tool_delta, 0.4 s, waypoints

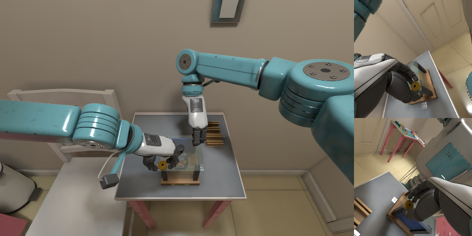R 62 422 306, -1 100 -1, 7 -1 -100, 28, tips 15 24 125, 24 68 126, 6 68 125. L -41 423 203, 0 100 0, -94 0 -33, 27, tips 15 -26 125, 24 -67 125, 6 -68 125. Base. Head 0 48. Camera 555, 0 74 67, 100 0 0

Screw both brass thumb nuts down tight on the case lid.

R500499500501501501492t500505499i500494500m500495501 L500498499500500501480t501492499i500505500m500503500 B500499500 E501500
